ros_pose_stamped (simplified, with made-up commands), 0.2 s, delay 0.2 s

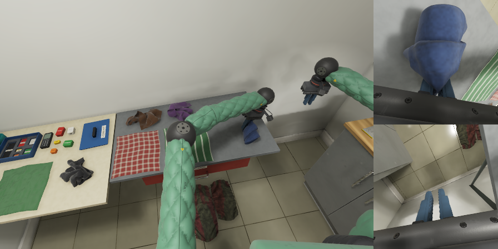R 699 -627 912, 0 0 -100, 34 94 0, 13. L 735 -302 800, -6 41 -91, -13 90 42, 10. Base. Camera 145 148 1645, 64 -13 -75, -28 -96 -7
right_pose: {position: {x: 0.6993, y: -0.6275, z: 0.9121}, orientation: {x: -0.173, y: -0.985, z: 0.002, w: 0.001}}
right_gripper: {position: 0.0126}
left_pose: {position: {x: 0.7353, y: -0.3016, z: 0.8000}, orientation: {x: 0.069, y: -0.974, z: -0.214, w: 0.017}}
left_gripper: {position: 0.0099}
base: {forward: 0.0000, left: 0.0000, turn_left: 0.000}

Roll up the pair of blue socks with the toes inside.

right_pose: {position: {x: 0.6991, y: -0.6276, z: 0.9123}, orientation: {x: -0.173, y: -0.985, z: 0.001, w: 0.001}}
left_pose: {position: {x: 0.7341, y: -0.3203, z: 0.7921}, orientation: {x: 0.067, y: -0.965, z: -0.254, w: 0.016}}
left_gripper: {position: 0.0061}
base: {forward: 0.0001, left: -0.0001, turn_left: 0.000}
